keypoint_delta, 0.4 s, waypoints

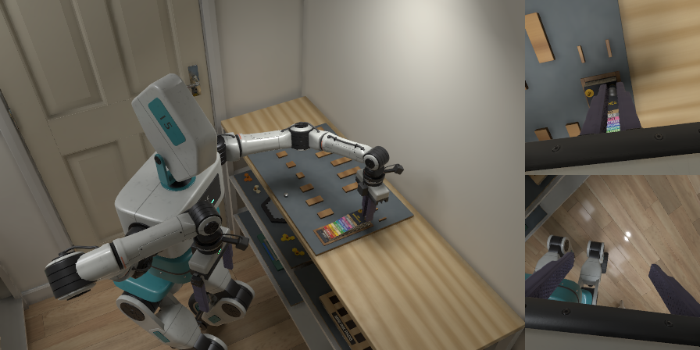R -156 1059 732, 0 100 0, -39 0 -92, 128. L 317 1246 1134, 0 100 0, 37 0 -93, 15. Base. Camera 1308, -2 68 74, 100 3 0

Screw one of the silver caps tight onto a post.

R500500500 L501501500469500508527500492 B500500500
